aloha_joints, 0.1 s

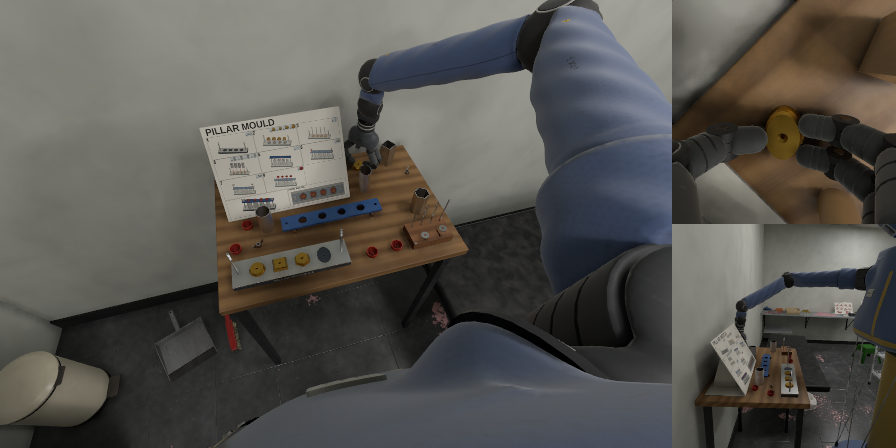R joints 91 44 -120 77 -56 6 -94, 878 -436 9, 8 5 -100, -77 -63 -9, 26, tips 0 -26 158, 15 22 160, -15 22 160. Torso joints 826. Head -22 53. Camera 126 -36 783, 55 -22 -81, -38 -92 0
[1.583, 0.770, -2.090, 1.345, -0.975, 0.109, -1.640, 0.17, 0.000, -0.026, 0.158, 0.015, 0.022, 0.160, -0.015, 0.022, 0.160, 0.826, -0.390, 0.932]

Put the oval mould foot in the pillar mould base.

[1.568, 0.779, -2.065, 1.330, -0.990, 0.093, -1.529, 0.07, 0.000, -0.021, 0.156, 0.015, 0.017, 0.158, -0.015, 0.018, 0.158, 0.826, -0.390, 0.931]
